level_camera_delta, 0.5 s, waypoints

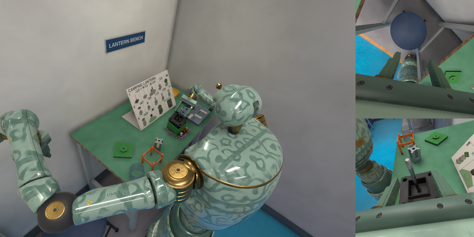R 177 770 885, -47 45 -76, -85 -1 52, 66. L -382 669 374, 0 100 0, 13 0 99, 58. Base. Camera 923, 14 67 73, 98 -20 0

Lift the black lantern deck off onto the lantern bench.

R500513500553504473500 L500500500 B500500500
